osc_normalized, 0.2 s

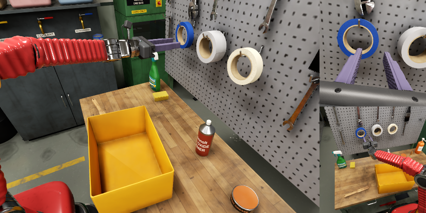R 746 274 425, 100 0 -5, 0 -100 1, 48. Camera 353 -388 687, 35 71 -62, 90 -44 0

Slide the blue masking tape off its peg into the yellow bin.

[0.067, -0.002, 0.021, 0.000, 0.000, 0.000, 0.25]
